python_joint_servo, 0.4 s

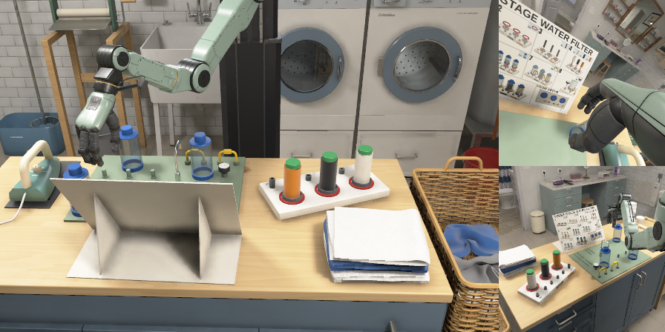R joints 39 49 73 7 -86 -8, 697 -441 1057, -1 2 -100, 88 -48 -2, 57, tips 19 18 148, 31 94 150, 8 95 150, -13 48 79. Torso joints 661. Camera 1926 -94 1725, -86 3 -51, 5 100 -2
arm.servo_j([0.679, 0.862, 1.266, 0.121, -1.508, -0.147])
arm.gripper.move(0.057)
arm.move_thumb(0.019, 0.018, 0.148)
arm.move_index(0.031, 0.094, 0.150)
arm.move_middle(0.008, 0.095, 0.150)
arm.move_ring(-0.013, 0.048, 0.079)
torso.move(0.661)

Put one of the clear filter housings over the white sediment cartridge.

arm.servo_j([0.746, 0.993, 0.991, 0.066, -1.342, -0.098])
arm.gripper.move(0.058)
arm.move_index(0.031, 0.093, 0.150)
arm.move_middle(0.008, 0.094, 0.149)
arm.move_ring(-0.014, 0.049, 0.079)
